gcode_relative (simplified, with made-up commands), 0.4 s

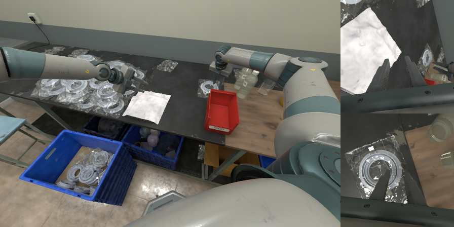R 684 -620 971, 16 -30 -94, -88 -47 0, 37. L 719 -96 1062, 28 -66 -70, 24 -66 71, 40. Camera 128 -31 1506, 60 -23 -77, -37 -93 0

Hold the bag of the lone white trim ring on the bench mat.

T1 G91 G1 X0.5 Y-1.3 Z-28.1 A0.3 B-0.5 C0.0 S36.6
